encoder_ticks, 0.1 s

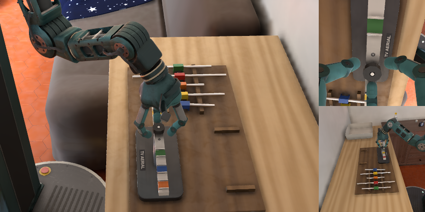R joints 24 10 108 8 -78 169, 460 -155 126, 0 0 -100, -98 20 0, 45, tips 0 -31 152, 27 16 153, -27 15 153. Torso joints 813. Camera 596 -924 916, -13 72 -68, 98 20 2
2323,2158,3273,2139,1161,3966,45,0,-31,152,27,16,153,-27,15,153,813

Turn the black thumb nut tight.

2343,2164,3265,2213,1143,3862,45,0,-31,152,27,16,153,-26,16,153,813
